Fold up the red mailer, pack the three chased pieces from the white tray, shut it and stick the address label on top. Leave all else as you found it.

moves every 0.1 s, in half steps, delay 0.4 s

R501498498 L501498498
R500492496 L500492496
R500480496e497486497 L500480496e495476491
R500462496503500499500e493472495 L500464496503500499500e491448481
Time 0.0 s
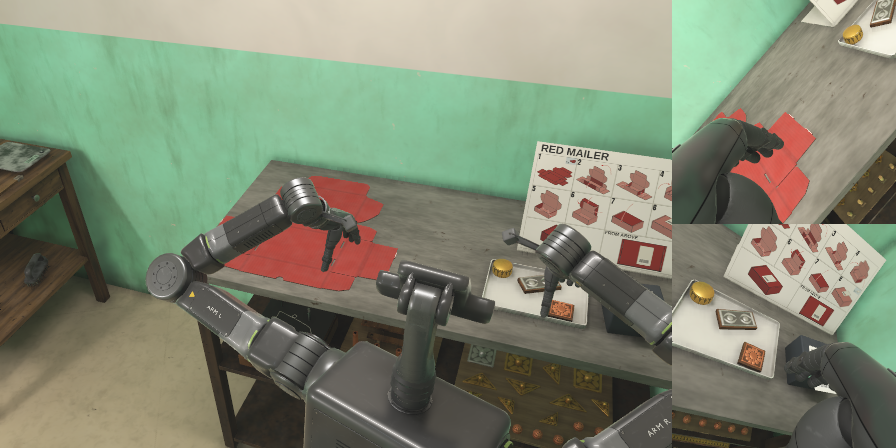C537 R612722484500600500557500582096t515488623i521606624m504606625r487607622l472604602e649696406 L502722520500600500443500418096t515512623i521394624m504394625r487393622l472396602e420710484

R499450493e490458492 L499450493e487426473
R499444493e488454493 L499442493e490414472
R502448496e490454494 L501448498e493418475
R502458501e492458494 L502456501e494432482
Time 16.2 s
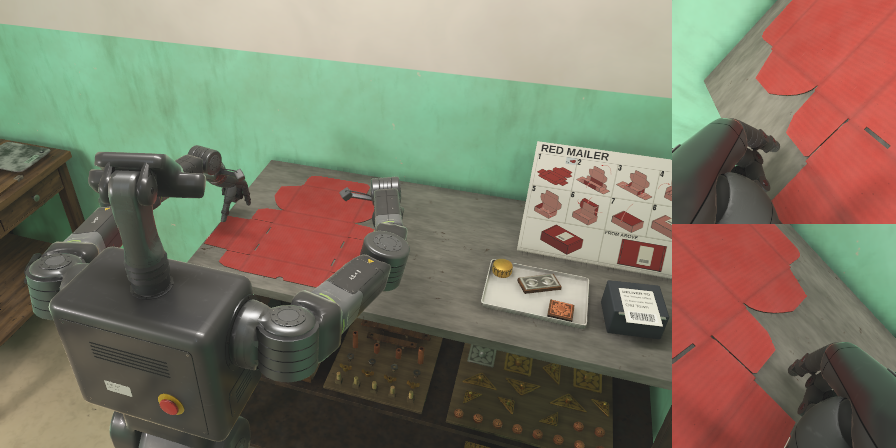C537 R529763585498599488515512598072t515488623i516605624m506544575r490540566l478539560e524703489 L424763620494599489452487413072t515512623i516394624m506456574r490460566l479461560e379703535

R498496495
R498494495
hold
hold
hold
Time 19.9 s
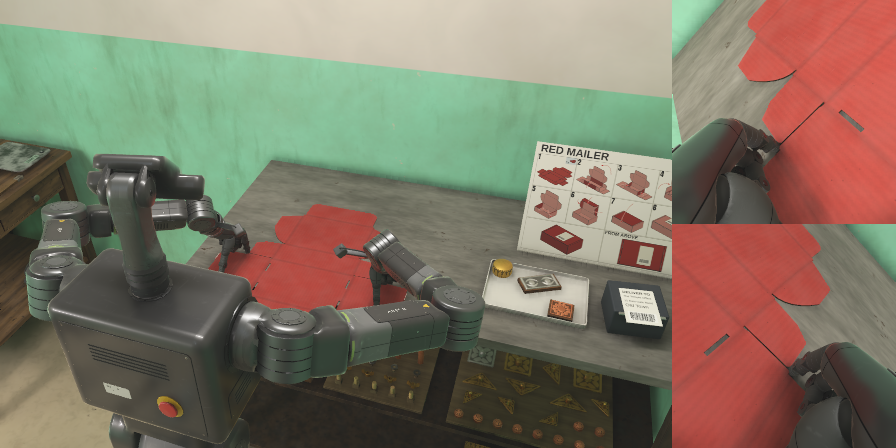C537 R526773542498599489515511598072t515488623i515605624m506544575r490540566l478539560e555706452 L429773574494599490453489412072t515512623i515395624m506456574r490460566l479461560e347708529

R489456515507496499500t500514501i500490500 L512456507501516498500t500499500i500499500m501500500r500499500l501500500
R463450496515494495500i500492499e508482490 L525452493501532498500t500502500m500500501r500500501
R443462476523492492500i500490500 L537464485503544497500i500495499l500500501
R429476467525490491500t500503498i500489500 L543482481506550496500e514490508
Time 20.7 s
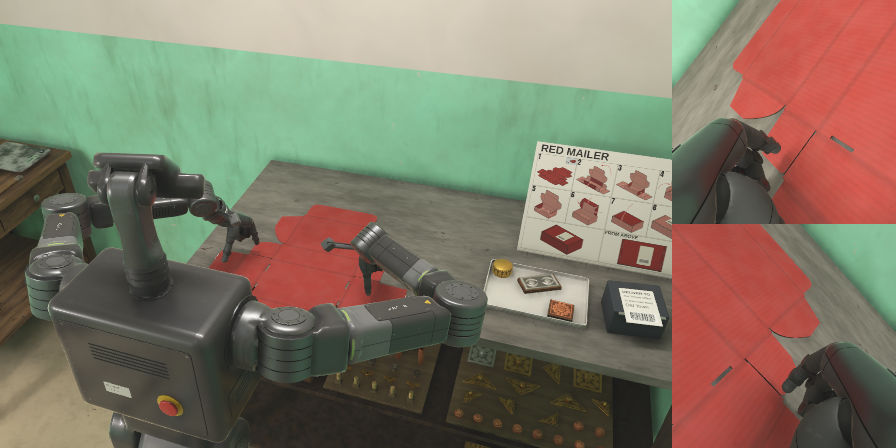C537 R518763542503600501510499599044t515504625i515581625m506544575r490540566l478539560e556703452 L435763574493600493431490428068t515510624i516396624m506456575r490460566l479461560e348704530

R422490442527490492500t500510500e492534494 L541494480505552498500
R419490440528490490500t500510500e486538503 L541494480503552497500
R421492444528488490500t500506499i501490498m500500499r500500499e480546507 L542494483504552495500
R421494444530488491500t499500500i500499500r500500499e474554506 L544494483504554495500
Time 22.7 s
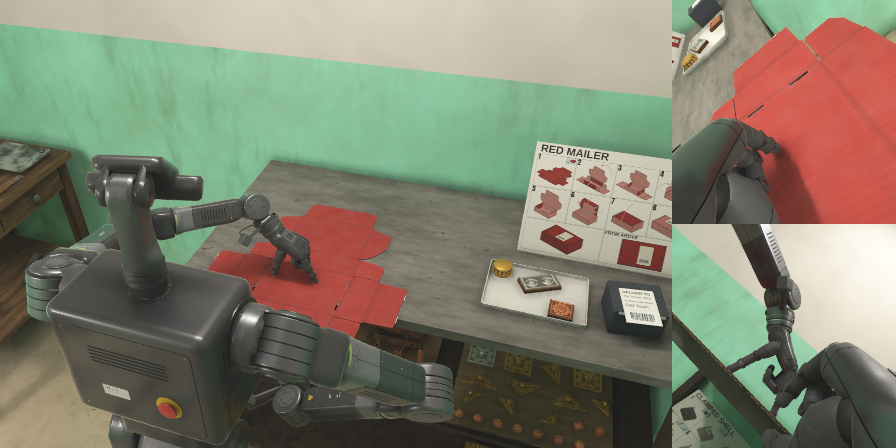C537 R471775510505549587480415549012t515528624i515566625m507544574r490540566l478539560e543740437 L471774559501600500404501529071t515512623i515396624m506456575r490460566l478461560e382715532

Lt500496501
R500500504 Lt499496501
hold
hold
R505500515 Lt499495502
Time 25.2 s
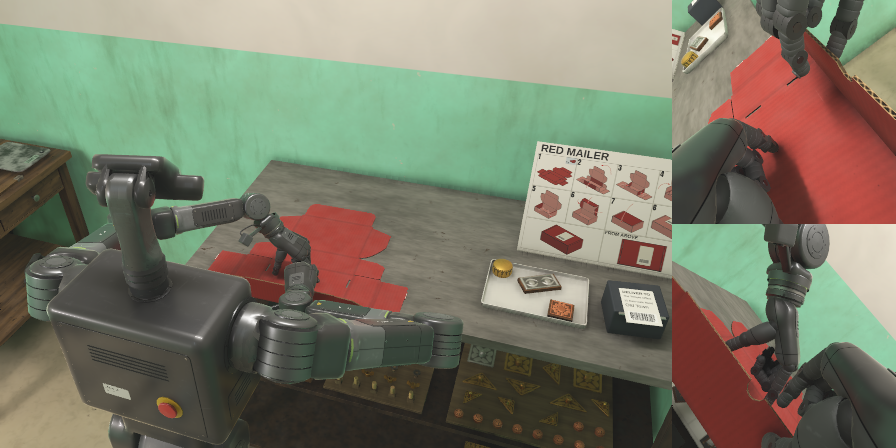C537 R478759533515583553485449585014t514526624i515566625m507544574r490540566l478539560e548722456 L471774559500600501404500528070t515510624i514394623m506456575r490460566l478461560e382714532

R504508512496502498500t500505499 Li503505502
R502504505t500503499 Li503507502
Rt500501499 Li503509503
Rt501500500 Li502511503
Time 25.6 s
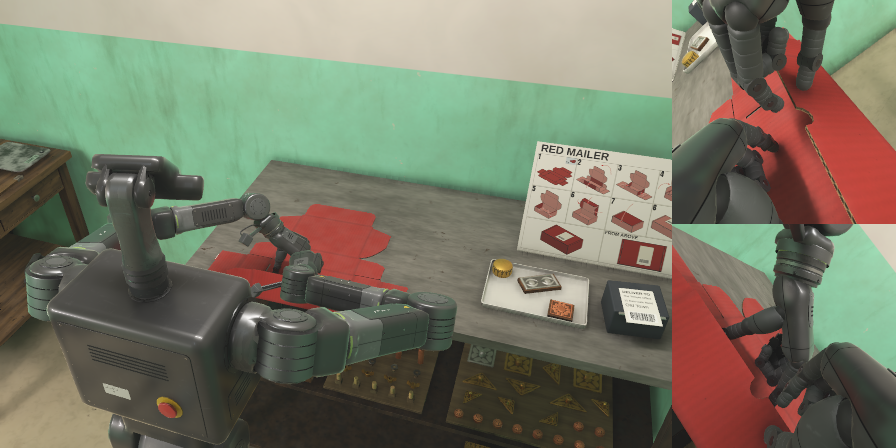C537 R481762541517591537487465593008t515532624i515566625m507544574r490540566l478539560e545718463 L471774559500600501404500528070t515510624i515394623m506456575r490460566l478461560e382714532

Rt500499500 Li502513504
Rt500499500 Li502514504
R503500499502500501500t500493501i500505500 Li502515504
R501482487504496500500t500486501i500510500e513488490
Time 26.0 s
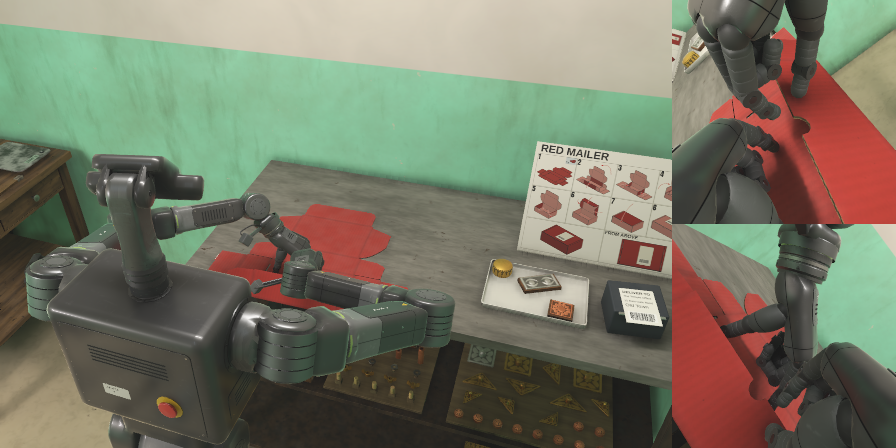C537 R481762542517592535488467593007t515533623i515566625m507544574r490540566l478539560e545717464 L471774559500600501404500528070t515511623i515395623m506456575r490460566l478461560e382714532

R504460476504492502500t500480501i500513500e524472484 Lt499493502
R513436469495490502500t500481500
R536432471484482502500t499487499 L490512498t499492502i503513503
R571452490479468504500 L487488499498500504500
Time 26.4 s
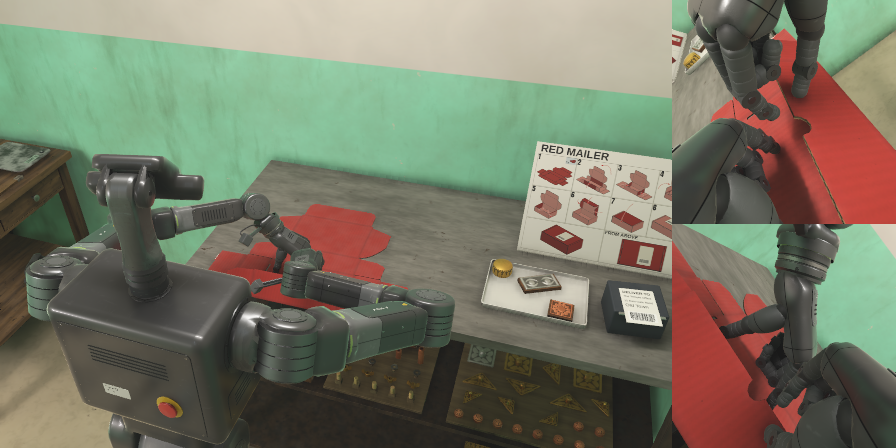C537 R481762542517592536488466593009t515531623i515566625m507544574r490540566l478539560e545717464 L471774559501600500404501528070t515512623i515397624m506456575r490460566l478461560e382714532

R591476505477462508500t499503500 L486474492499498502500t499492502
R587482510481464509500t500506501 L488476476497498501500t500499500i500505501
R572486508485468509500t500507501 L486488462495500502500t501504499i498491498e475490503
R566490512488472508500 L483496456495500502500t501506499i498487497
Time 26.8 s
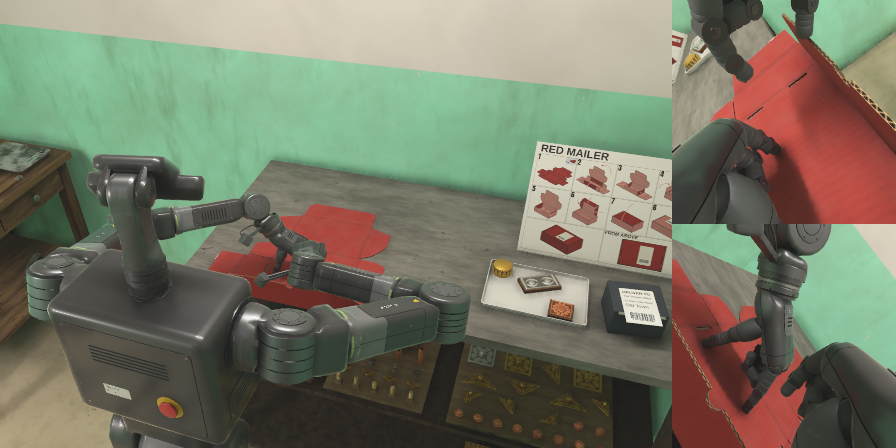C537 R484750536513593534480469593037t516509624i515579625m507544574r490540566l478539560e552707458 L471773559501600500404501528068t515511623i515399625m506456575r490460566l478461560e382715532

R569494522490474509500e505490489 L483498456493500501500i498488497
R572500530494472510500e498518499 L482500454493500501500
R568508539501474513500e492542514 L484502450490500503500t500501500
R560520559512480518500e483564525 L483508447488500504500
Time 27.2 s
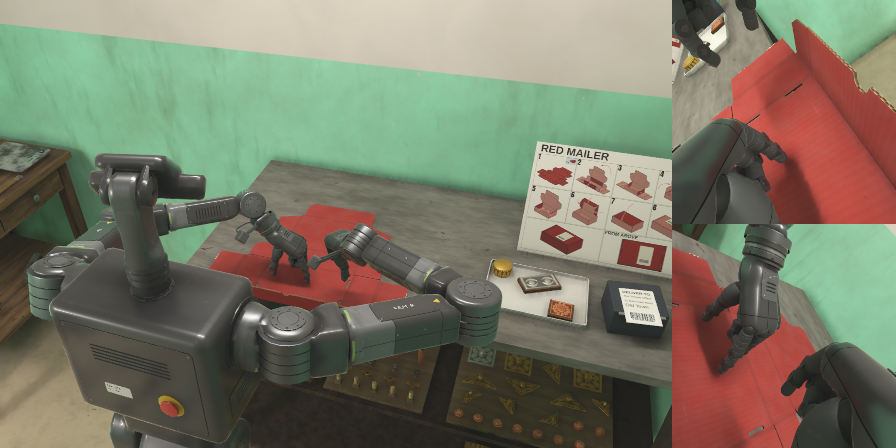C537 R502747537500598522456481588034t515513624i515579625m507544574r490540566l478539560e561694444 L469770555499600498404500527058t514505625i517408627m506456575r490460566l478461560e377713533

R552534573521486522500e472574541 L483516456488500504500
R551536581526490521500 L489510478493500501500
R546540577531496524500 L496510494
R538548561537502526500 L499510497
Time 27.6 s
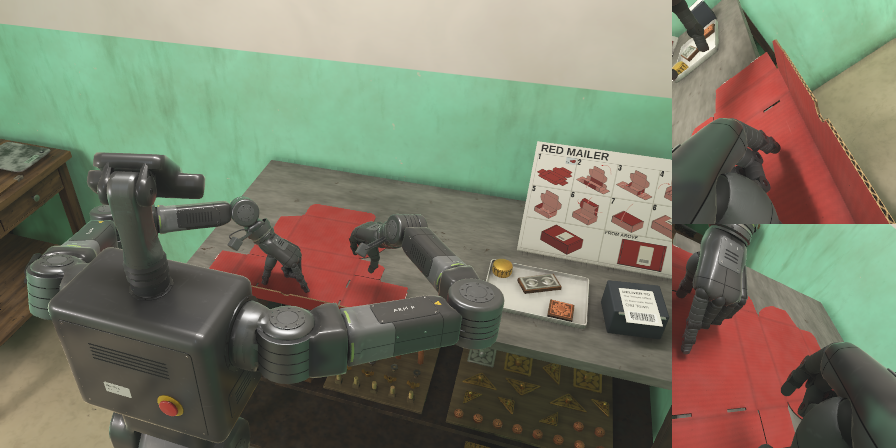C537 R517747544489598517442480579032t515514625i515579625m507544574r490540566l478539560e560696444 L465770545498600493404500527069t515510624i515396624m506456575r490460566l478461560e371712533

R529554536540510529500 L499508497
R515554511544518531500e445608491 L497510497
R506546496535520525500e451596478 L497510497
R503526493517512511500e471552486
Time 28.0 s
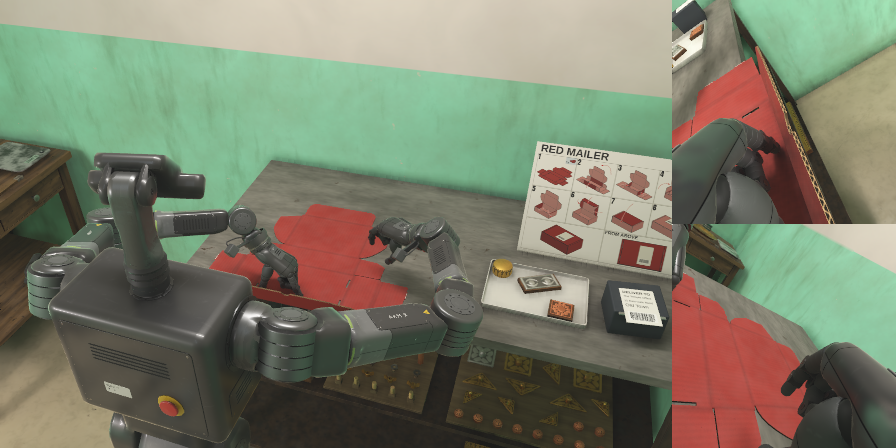C537 R528754561470590533442456568032t515515625i515579625m507544574r490540566l478539560e552713455 L463773539496599487404500527069t515511624i515396624m506456575r490460566l478461560e369714532

hold
hold
hold
R498498499500500500500 Lt500499500
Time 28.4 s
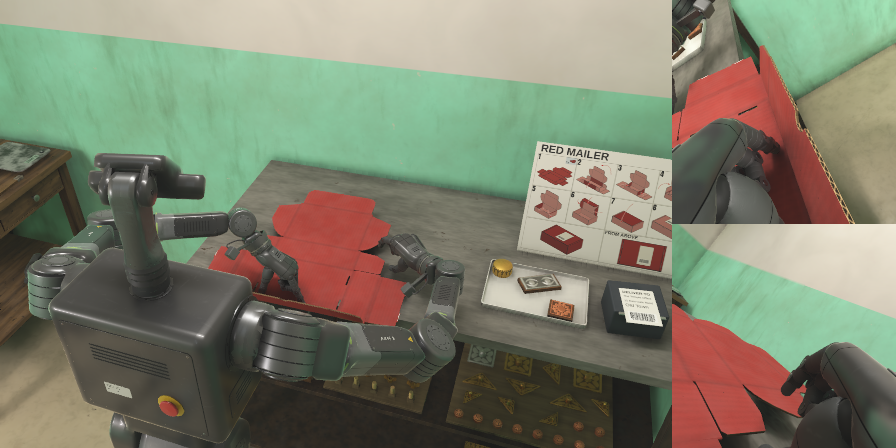C537 R532765566458569559461427556032t515515625i515579625m507544574r490540566l478539560e541733455 L463775538496599487404500527070t515511623i515396624m506456575r490460566l478461560e370716532

L498502499
L498504499
R494496500 L498508499
R480496502 Lt500499500
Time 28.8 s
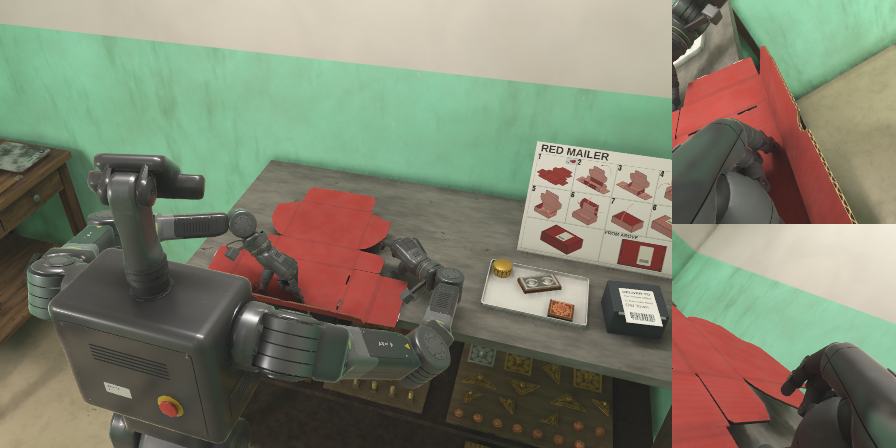C537 R532766566458567561462426555032t515515625i515579625m507544574r490540566l478539560e540735454 L463775538496599487404500527070t515511623i515396624m506456575r490460566l478461560e370716532

R465498505e489516495
R456500506
R458498507
R469492502 Lt500500501
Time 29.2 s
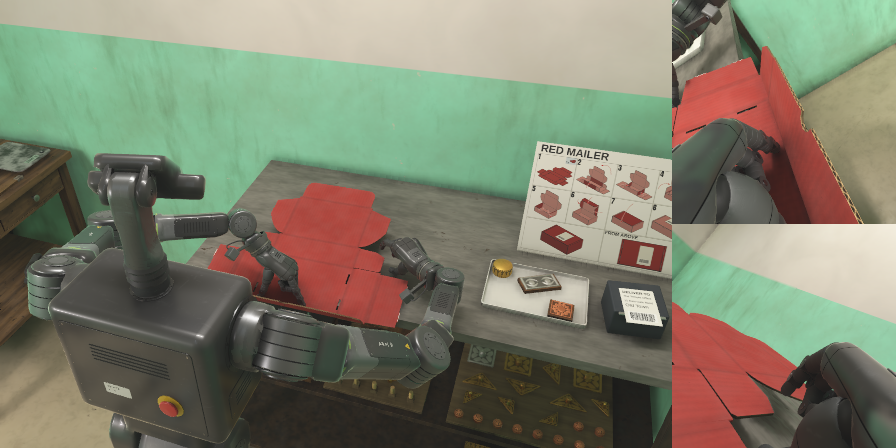C537 R532766566458567561463426555032t515515625i515579625m507544574r490540566l478539560e540735454 L463775538497599487404500527069t515511623i515396624m506456575r490460566l478461560e370716532

R484484502499500497500 L498500499
R496486500 L504480510509500499500t499501500
R498492499498500499500 L512456524519500497500
L522452537529500492500
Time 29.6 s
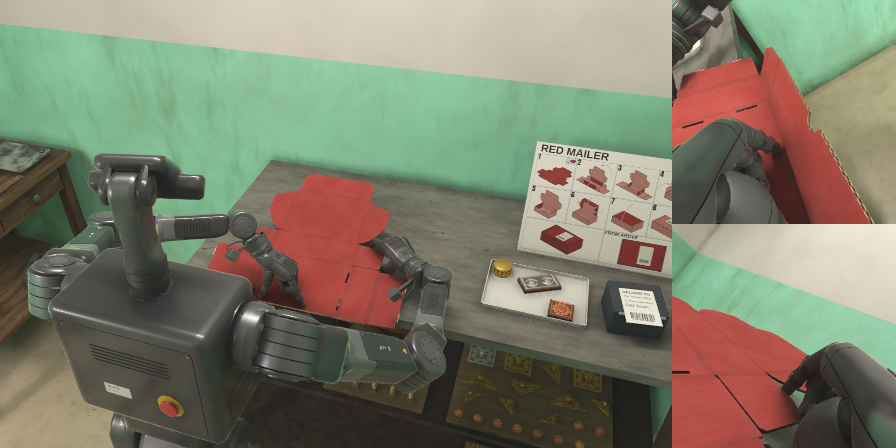C537 R524766568458567561463426556032t515515625i515580625m507544574r490540566l478539560e538738453 L463776538497599487404500527069t515510623i516396624m506456575r490460566l478461560e370716531

L531466545534500490500
L535482547536500491500
L535494547538500492500e520486504
L534502544538500492500e518488503
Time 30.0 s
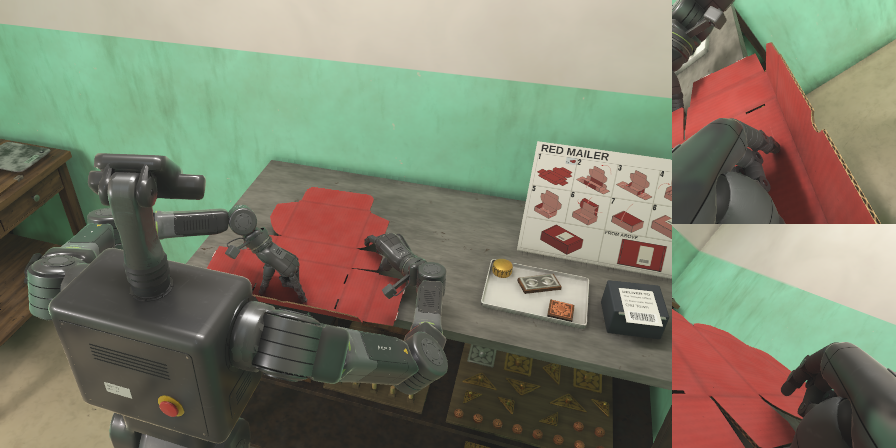C537 R522764568459568560462427557032t515514625i515580625m507544574r490540566l478539560e539737453 L465771541498600493404500527069t515510623i515396624m506456575r490460566l478461560e370714532

L532506539536500491500t501500500
L518514525524498495500
L506520507
Rt500500499 L498524499503500499500
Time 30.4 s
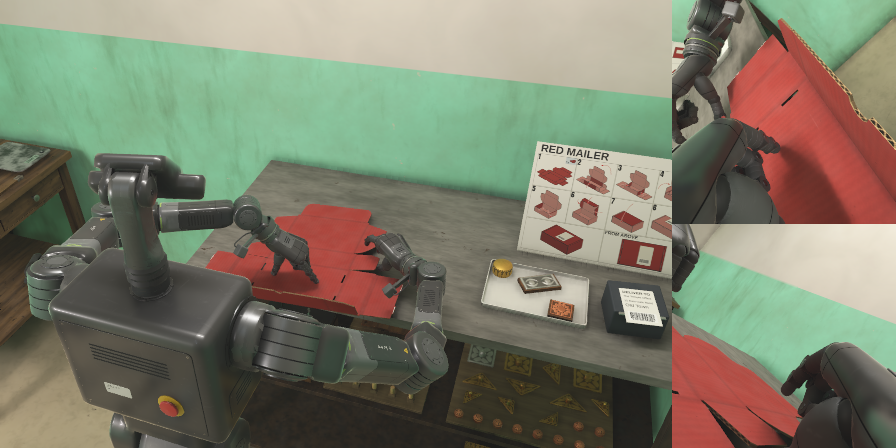C537 R522764568459568560462427557032t515514625i515580625m507544574r490540566l478539560e539737453 L473767553504598520404499527069t514511623i515396624m506456575r490460566l478461560e373710534

L496526498
L496528498
Rt500501500 L496526498
L496524498
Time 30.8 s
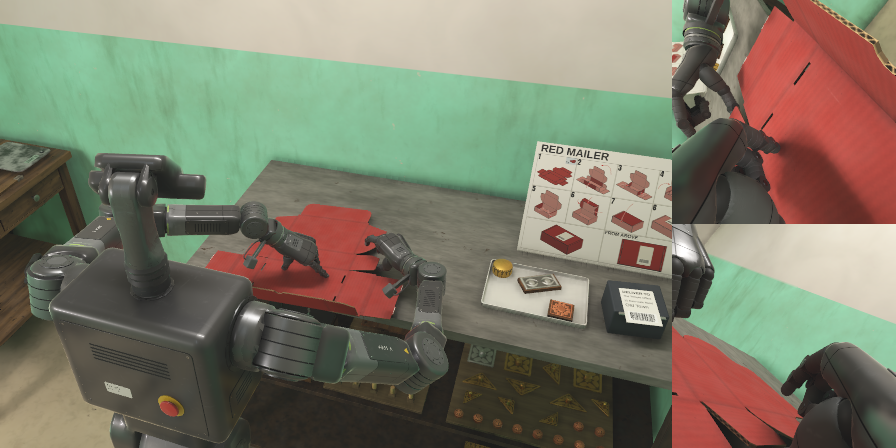C537 R523764568459568560462427557033t515514625i515580625m507544574r490540566l478539560e539737453 L478770559508593536404498526070t515511623i515396624m506456575r490460566l478461560e377711534

L496522500t501499501i503501501
Rt500502500 Lt502498501
Li504501501
R497498501t501501500i500498500 Lt503497501i505501501
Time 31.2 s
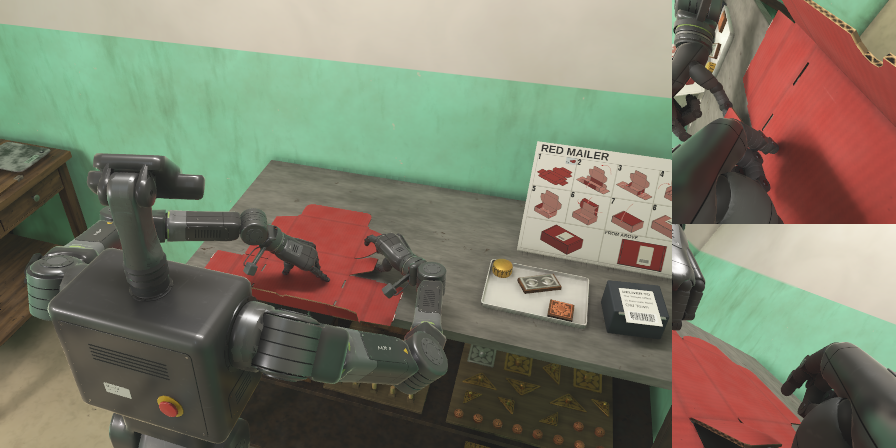C537 R522764568459568560462427557034t515513624i515580625m507544574r490540566l478539560e539737453 L478774559510592537404500527071t514512623i513395624m506456575r490460566l478461560e377713533

R482492506493492491500t501500500i500495500 Lt503496501
R466484510486484481500 Li506501501
R465482512483482478500i500496500 Lt504495502
R474486511483482478500i500496500 Li506501501
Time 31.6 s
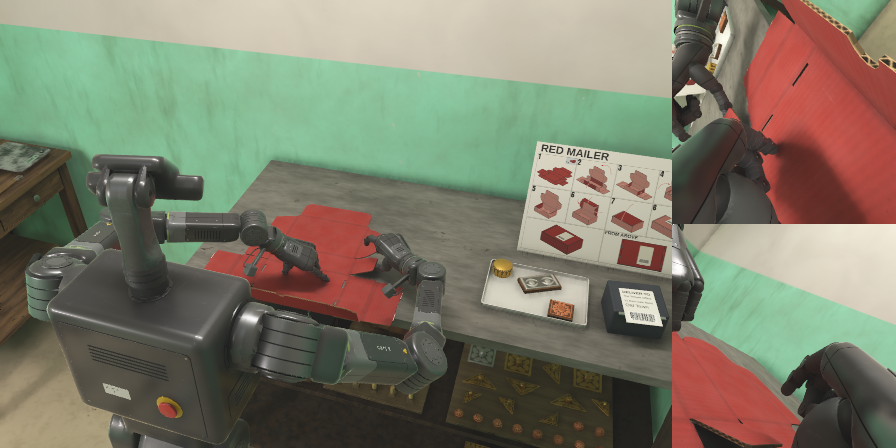C537 R522764568459568560462427556033t514513624i515580625m507544574r490540566l478539560e539737453 L478774559510592537404500527071t513513623i512396624m506456575r490460566l478461560e377714533

R479486509484482476500i500496500 Lt504494502i506502501
R477488510484484476500i500496500
R477492508486484477500i500496500 Lt503494502
R477494508488484476500i500496500
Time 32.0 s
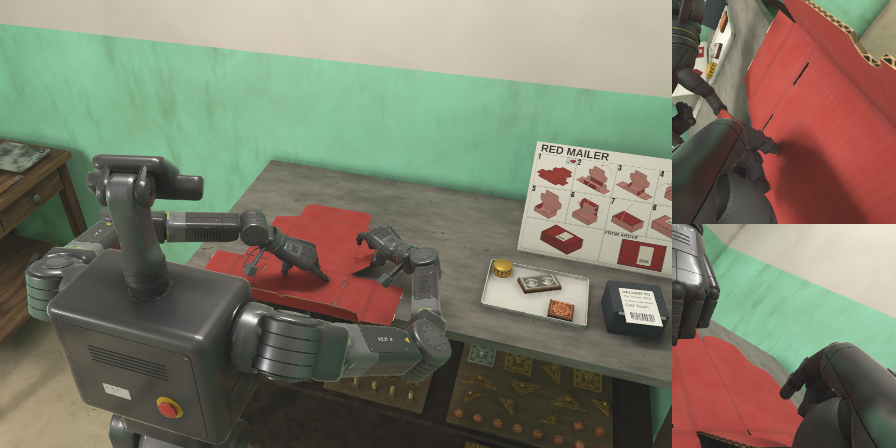C537 R517762569461577551449436558032t515512624i515575625m507544574r490540566l478539560e541731457 L478774559510592537404500526072t514513623i514395624m506456575r490460566l478461560e377714533

R477498508489484474500i500496500 Lt503493502i506503502
R479502509489486474500i500496500e489462537 Li506504502
R482504508489486474500i500496500 Lt503493502
R487504505491486475500i500496500 Lt502493502i504504502
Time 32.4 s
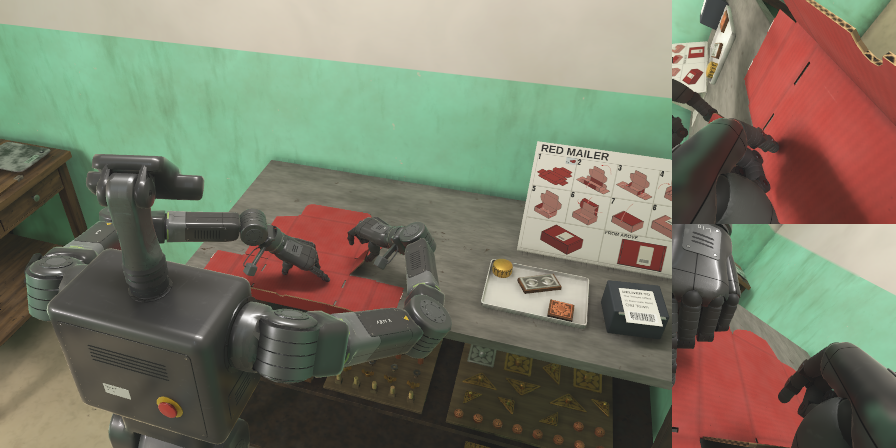C537 R512760570470588537432454557030t515512624i515570625m507544574r490540566l478539560e541723465 L478774559510592537404500526072t515512623i515395624m506456575r490460566l478461560e377714533

R488504502491486475500i500496500 Lt500490503i501509503m500500498r500500499l501500499
R493506501492486473500i500496500 Lt500488503i500511503m500500497r500500497l501500497
R495504502494486474500i500495500 Lt501491503i501508503m500500497
R499502502495486474500i501495500 Lt502490503i502509503m500500497r500500497
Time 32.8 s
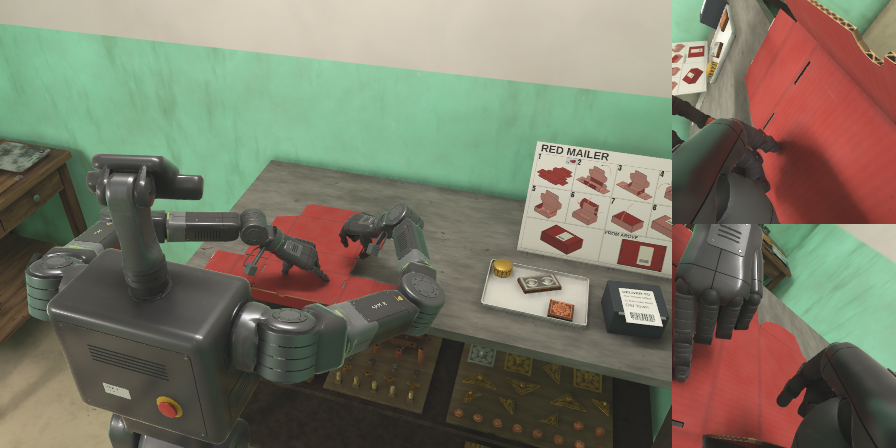C537 R509761571485595527419473551028t515512624i515566625m507544574r490540566l478539560e539715473 L478774559510592537403500526071t515512623i515395624m506456575r490460566l478461560e377713533

R503500499498488484500i501495500 Lt502492502i502507502m500500497r500500497l501500497
R503500497500490496500i501495500 Lt502494502i502505502m500500497
Ri500495500 Lt502495501i502503501m500500497r500499498l500499498
Ri500495500 Lt502496501
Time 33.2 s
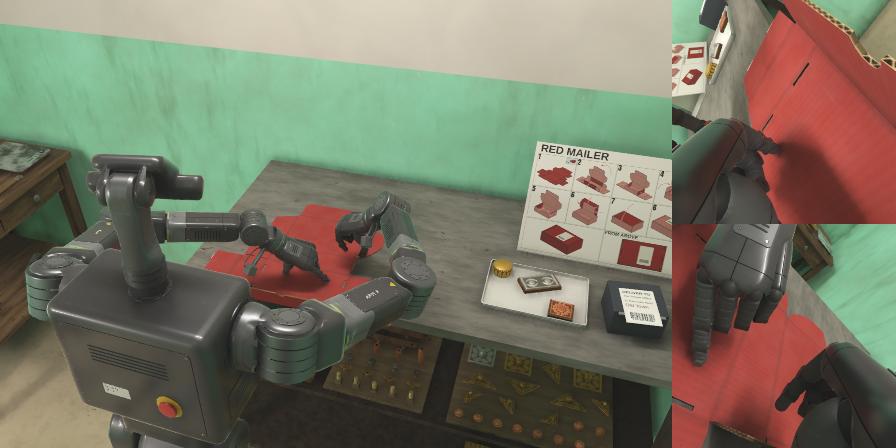C537 R508762571502598520410493543025t515512624i515561625m507544574r490540566l478539560e535710478 L478774559510592537404500527070t513511623i513396624m506456572r490460564l479461557e377714533

R500498500t500506500i500497499 Li503501501m500500501r500499500l500499501
Rt501518498i503488494m500500498r500500498l501500499 Lt503496502r500499501l500500502
Rt502531494i505477487m500500497r500500497l501500497 Lt503497502m500500503r500500502
Rt503538488i506471480m500500497 Lr500500502l500501502
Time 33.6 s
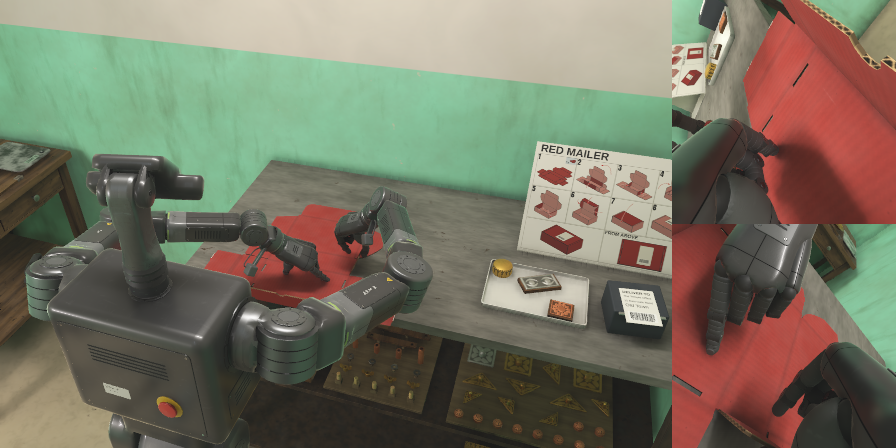C537 R508763571507598520407499537022t515513624i516555626m507544574r490540566l478539560e534709480 L478774559510592537404500527069t513511623i512397624m506456568r490460561l479461555e377714533

Ri504480486m500500497r500500497l501500497 Li503501501m500500502r500500502
Rt503530488i505476486m500500497r500500497l501500497
Rm500500497 Lm500500502r500500501l500500501
Rt504532487i506474483m500500497r500500497l500500498 Lr500500501
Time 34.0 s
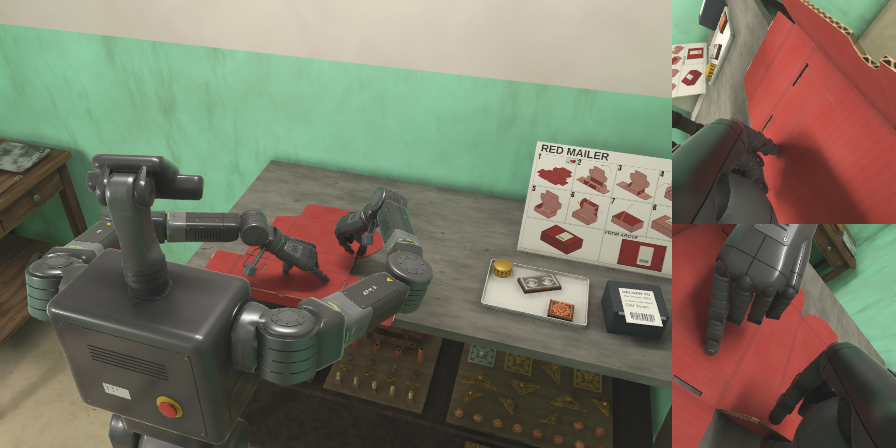C537 R508762571507598520407499537001t516527623i519541620m507544573r490540565l479539558e534709480 L478774559510592537404500527070t512511623i512396624m506456569r490459562l479460556e377714533

Rt504534485i506475481m500500497r500500497l500500498
Lt503499501i503501501
Ri506476482m500500497r500501498l500501498
R498498495
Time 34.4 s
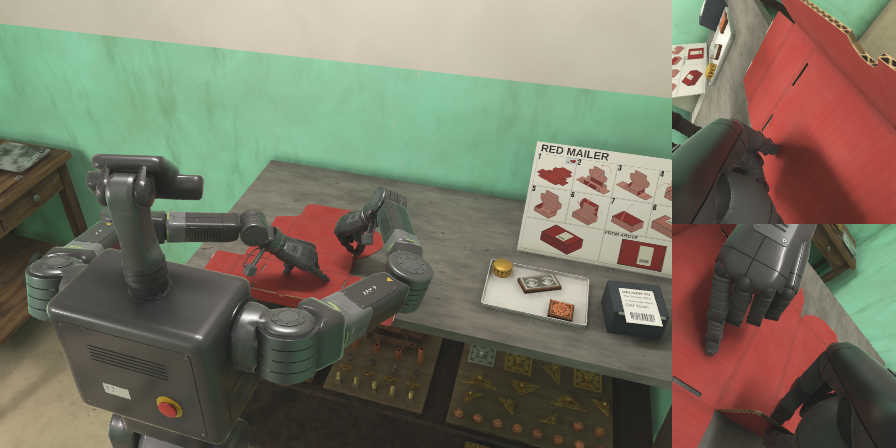C537 R508762571507598520407499537000t515528623i519539621m507544569r491540561l480539555e534709480 L478774559510592537404500527069t513511623i512396624m506456572r490459564l478461557e377714533

R497490486503498499500
R494488478503498497500m500501498r499501499l500501499 Lr500500501
R492488473506500496500
R490490468507500499500 Ll501500501
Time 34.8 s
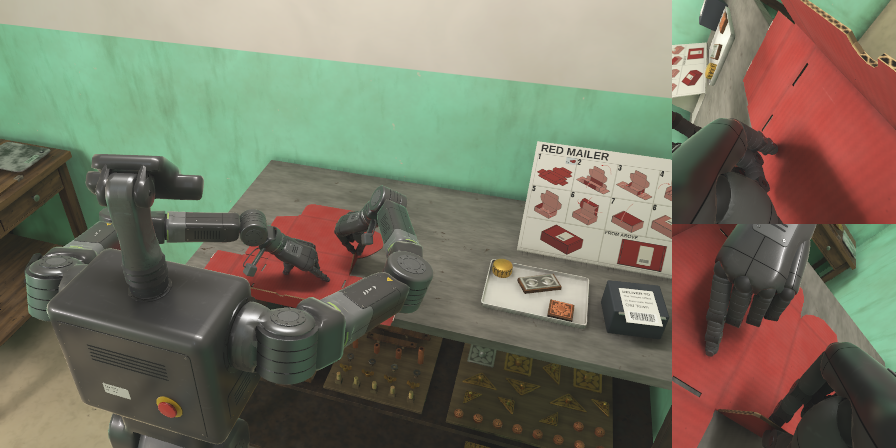C537 R508762571507598519407499537000t515528623i519538621m507544566r491540558l479539553e534709480 L478774559510592537404500527070t512511623i512396624m506456573r490459564l478461558e377714533

R488494465507502499500i506475481r500501499l500501499e534496464
R487498464505504498500 Lt502497501i502502501
R484502465506504496500 Lt502496501i502503501m500500499r500500499l500500499
R482506465508506497500 Lt502495502i502504502r500500498l500500498
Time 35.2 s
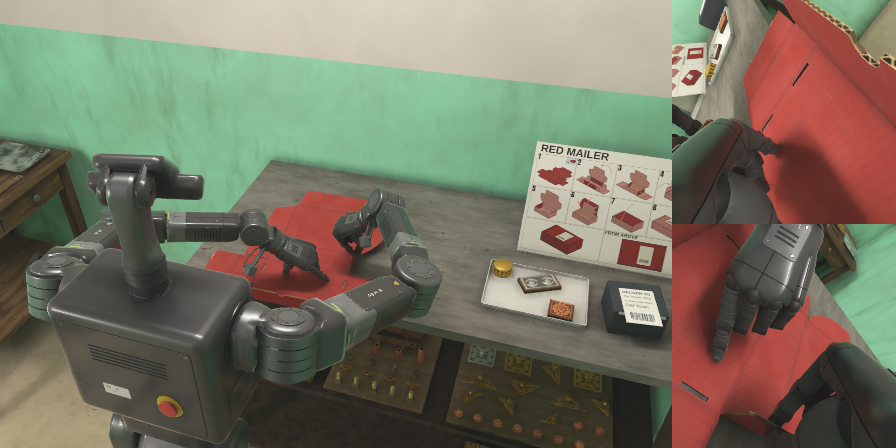C537 R507760567509597522407500536000t514528623i519539621m507545563r490541557l479541551e539709475 L478774559510592537404500527070t513511623i513396624m506456573r490459565l478461558e377714533

R481510466508506497500t508533486i506474481r500501500 Lt502491503i502507503m500500497r500500497
R481514468505510498500 Lt503493502i503506502m500500497r500500497l500500498
R478518469505514498500 Lt503495502i503504502m500500497l500499498
R477522471506518496500
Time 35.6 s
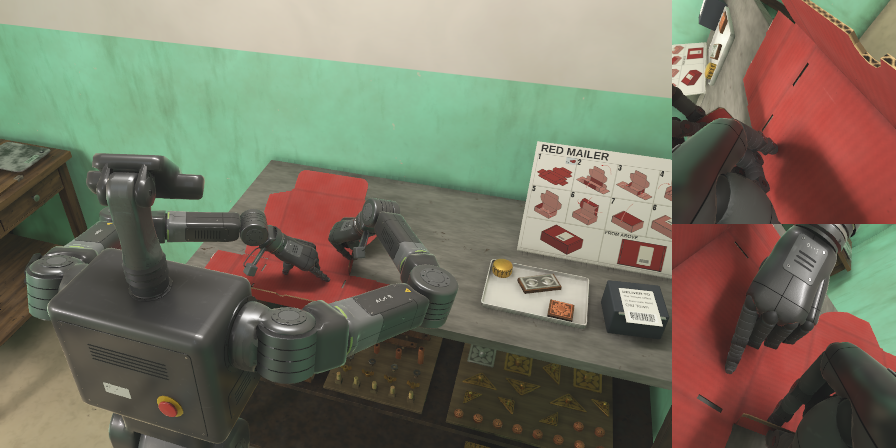C537 R505759561512595528408500539000t512529623i519540621m507545563r490542556l478542550e546708468 L478774559510592537404500527071t513512623i512396624m506456573r490459565l479461559e377714533

R478524476506522496500 Lt503497501i503503501m501500500
R481520483503518499500t510532486 Lt503498501m500500501r500500501l500500501
R487512490500508500500 Li503502501m500500502
Lm500500502r500500502l500501502
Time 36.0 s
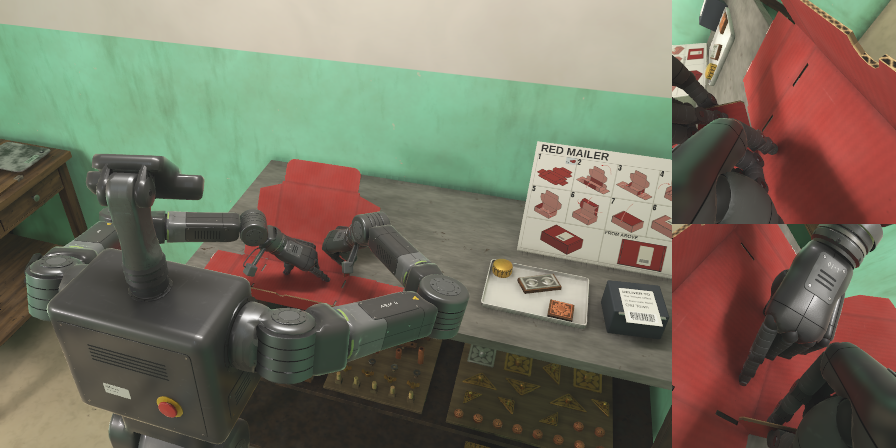C537 R502761555517593533411500546000t511530623i519540621m507545563r490543556l478542550e550708461 L478774559510592537404500527069t512510623i512396624m506456569r490459562l479460556e377714533

R496504498t511531486i506473480 Lt503498501m500500502
hold
R491504501497506501500 Li503501501m500500501l501500501
R484506507497514503500t512531486 Lt503499501i503500501m500500502r500500502
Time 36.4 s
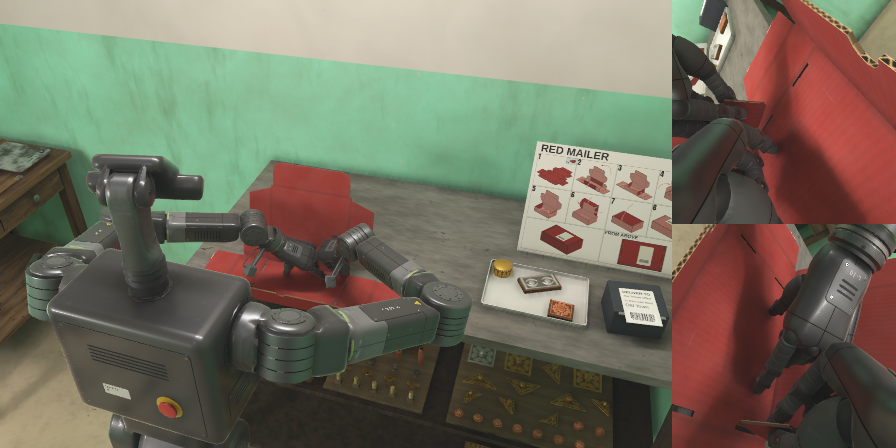C537 R499764552523591534417500556000t511530623i519540622m507545563r490543556l478542550e551710459 L478774559511592537404500527070t512511623i512396623m506456570r490459562l478460556e377714533

R479508509497520503500e486508518 Lt503501500i503499500m500500502l500500502
R478510511497522503500e485510520 Lm500500502
R478512512497524503500e480516522 Li504498500r500500501
R478512512497524503500e478518521 Lt504501500m500500501
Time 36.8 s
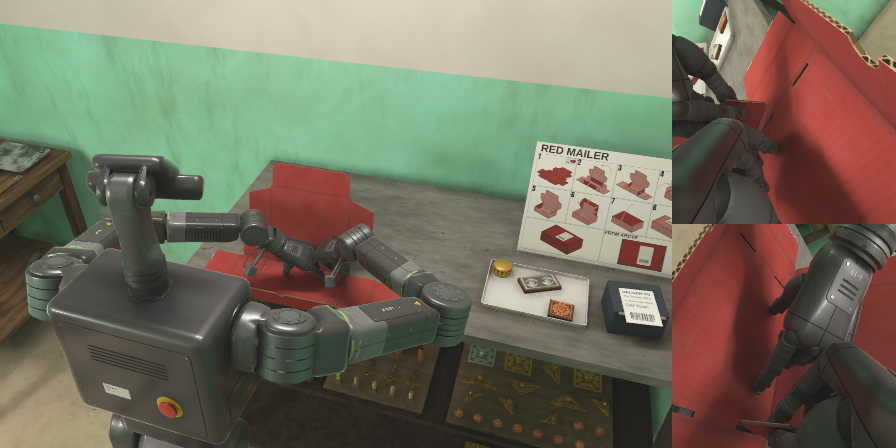C537 R499764552524591534419500558000t511530622i519540622m507545563r490543556l478542550e551710459 L478774559510592537404500527070t512511623i512396624m506456571r490459563l478461557e377714533

R478516511494518504500 L478508502496500505500t505501500i505498500
R484522508491508507500t506532486 L446488499491500505500t506501500i505500501
R493524506488504508500 L419466501488496504500t507501500i504503501
R498524504487504510500 L409448506485486500500i502503501
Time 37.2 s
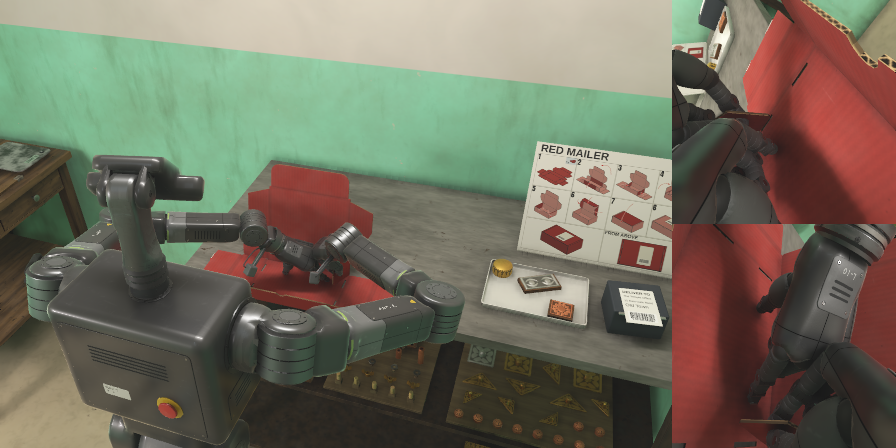C537 R496765554527592528429499571000t512530622i519540622m507545563r490543556l478542550e548712463 L478774559510592537404500527071t512512623i512395624m506456574r490459565l478461559e377714533

R499518502490502509500 L413444505480474501500t499500500i499501500e422462496
R501512498 L420446506476464501500i498500500
Rt510531487i506475481 L426448506472458499500t498500500
L428450507472454499500
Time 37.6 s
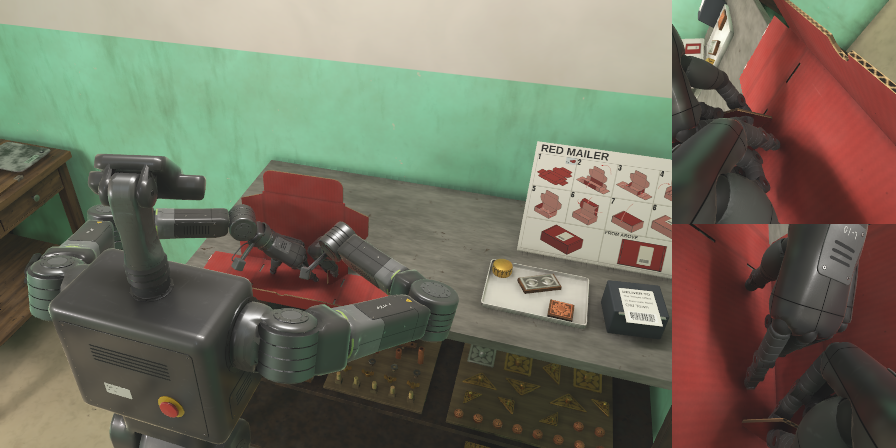C537 R494767556524595522435499576000t511530622i519540622m507545563r490543556l478542550e545714466 L468771559508594532403500525072t517512623i517394624m506456574r491459566l478461559e367712533

L430456508475452498500t499500500
L432462513477452497500
L439476518480452496500
L448492522483452495500
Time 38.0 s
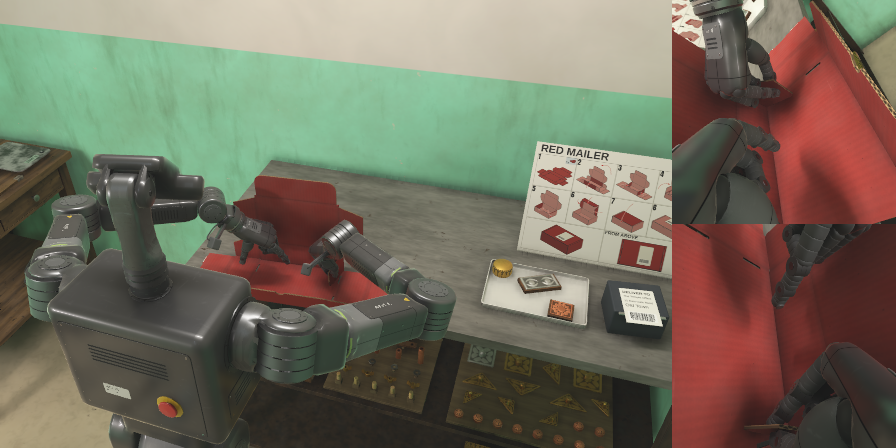C537 R494768556521596518436499577000t510530622i519539621m507545563r490543556l478542550e545714466 L450760560502599517400503500072t516513623i516395624m506456574r491459566l478461559e351705531

L453502526486450492500
L454508528487450490500e467496480
L453510530487450490500
L455512531489450491500
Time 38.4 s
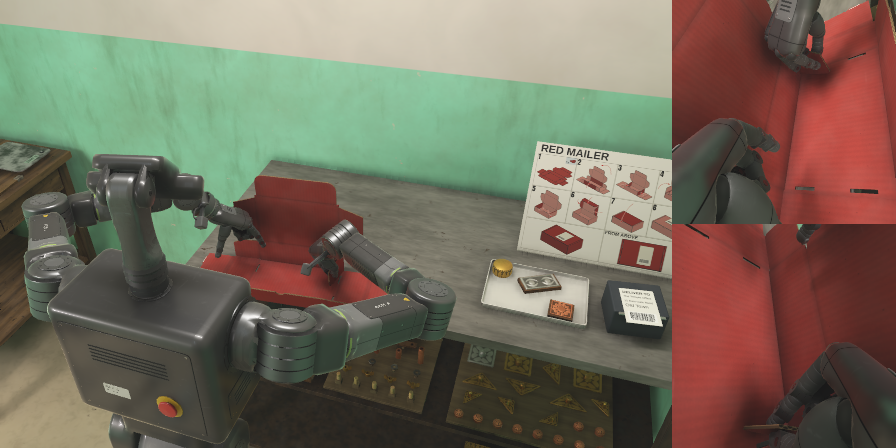C537 R494768556521596518436499577000t510530622i519539621m507545563r490543556l478542550e545714466 L435752563502600500407502464072t515513623i516395624m506456574r491459566l478461559e339701527

L467528534490456492500
Rt511532486i506476482 L487554542493468495500
L503556536494482498500
L504528517498492499500
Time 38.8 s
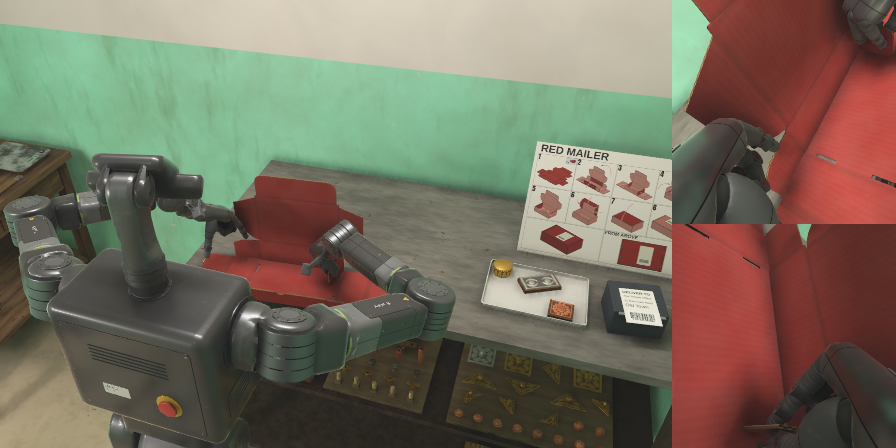C537 R494768556521596518436499577000t510530622i519539621m507545563r490543556l478542550e545714466 L425754569511599491427502432072t515513623i516395624m506456574r491459566l478461559e332701522

L501504503
hold
hold
hold
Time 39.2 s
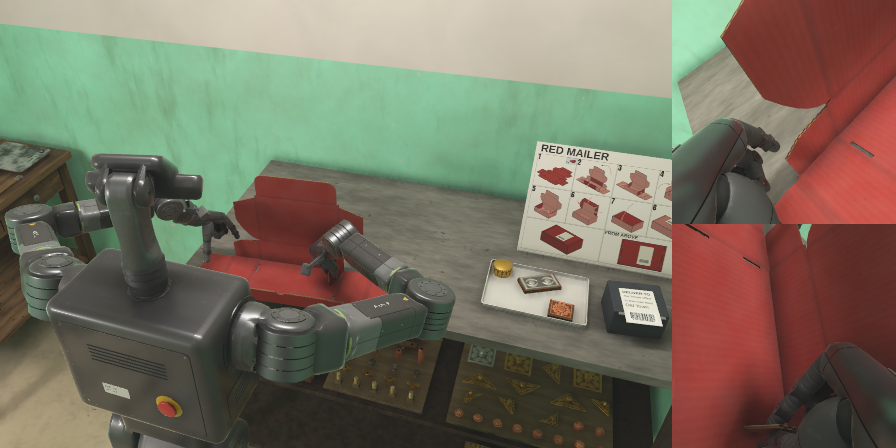C537 R494768556521596518436499577000t510530622i519539621m507545563r490543556l478542550e545714466 L421763577517598488446500416072t515513623i516395624m506456574r491459566l478461559e333705522

hold
hold
hold
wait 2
Rt512532486
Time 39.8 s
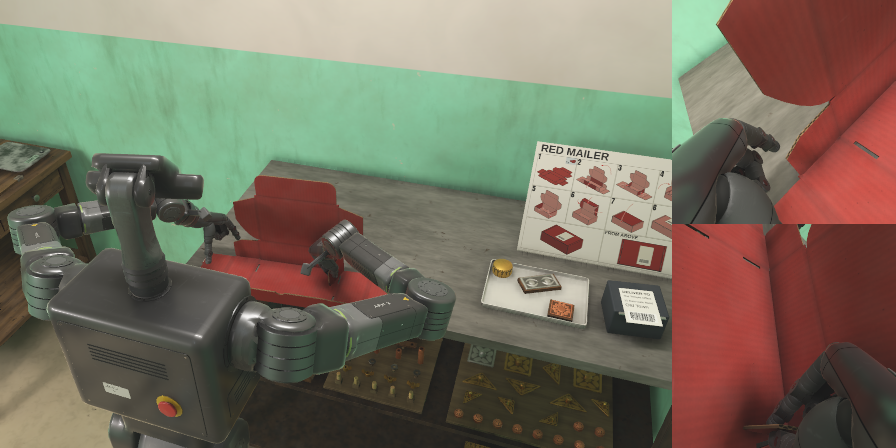C537 R494768556521596518436499577000t511530622i519539621m507545563r490543556l478542550e545714466 L421764577518598489447500415072t515513623i516395624m506456574r491459566l478461559e333706522

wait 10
Rt513532486i506476483
hold
hold
hold
hold
hold
hold
hold
hold
hold
L478494476
L455492451503498499500
L459494436510492497500
L478498428516488493500
L493500434523484492500
L497506445525482493500
R499510497 L501528461520484493500e488526478
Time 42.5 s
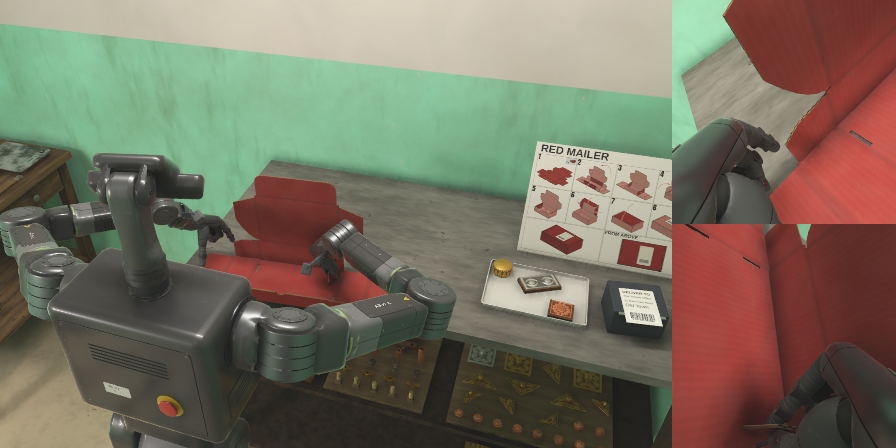C537 R494768556521596518436500577000t511530622i519539621m507545563r490543556l478542550e545714466 L417763572518598490447501415072t515513623i516395624m506456574r491459566l478461559e327705518

R499508497 L501552477514488493500e499532487
R501506498 L506540502
R500504496t514533486 L507514520503500499500
R499504493495494507500 L506498528502506501500
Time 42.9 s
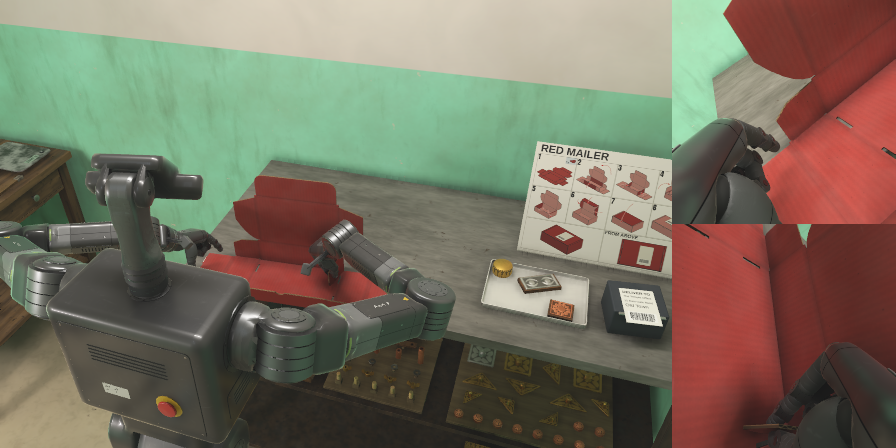C537 R494768556521596518436499577000t511530622i519539621m507545563r490543556l478542550e545714466 L413764559523597507458517411072t515513623i516395624m506456574r491459566l478461559e318707509

R497504490489490511500 L502498527499510502500
R496504488488488513500 L501498524500514500500
R496506488488486513500 L500496522500514500500
R499510491 L496488509
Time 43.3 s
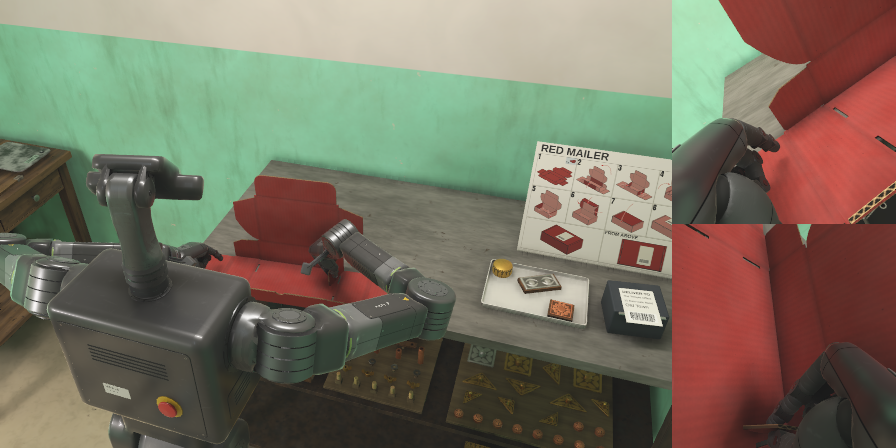C537 R494768556521596518436500577000t511530622i519539621m507545563r490543556l478542550e545714466 L414771559526595515463524410072t515513623i516395624m506456574r491459566l478461559e319712508

R500514494 L495480496
R500518496497500503500 L492478503490500504500
R500522496 L491478522477502510500
L499478539471504512500
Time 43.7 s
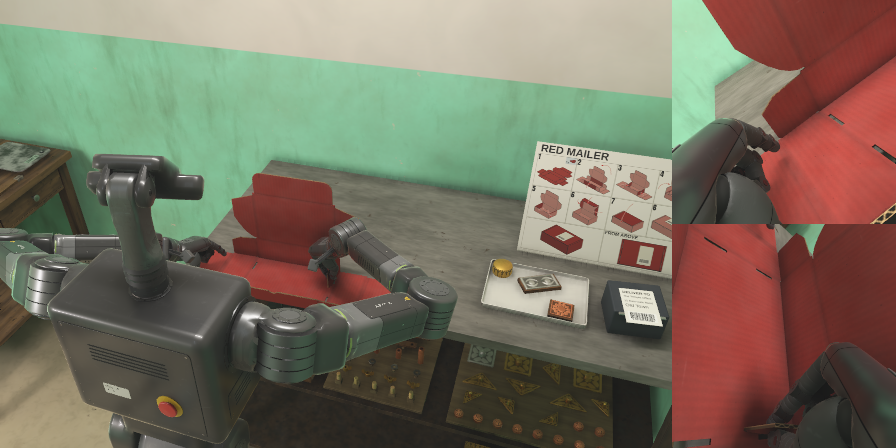C537 R493768554512598512430500571000t511530622i519540621m507545563r490543556l478542550e545713466 L414771564527596512455523414073t515513623i516395624m506456574r491459566l478461559e319710510

Rt507531487i506474481 L508480549472506510500
R500522494 L523484564482510508500
L536490571492514503500
L527496546497510501500e540496529
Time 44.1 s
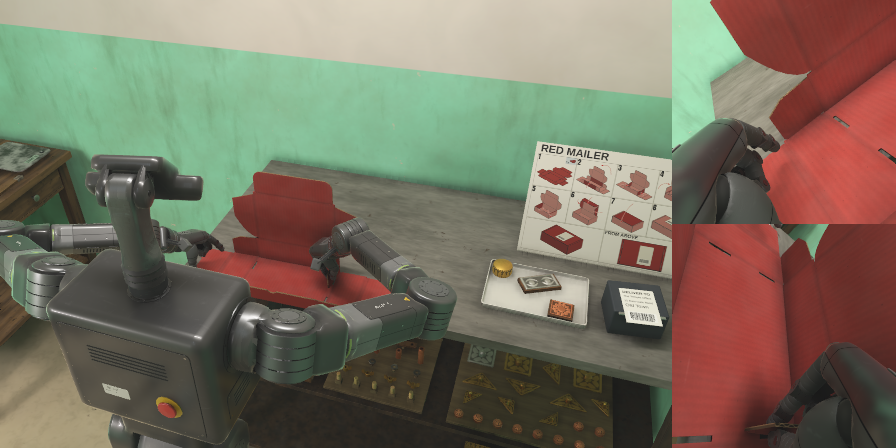C537 R492768554511599512429499571000t511530622i519539621m507545563r490543556l478542550e545713466 L413767566523597504453515413072t515513623i516395624m506456574r491459566l478461559e320705512

L511498515500504500500e513494510
hold
hold
hold
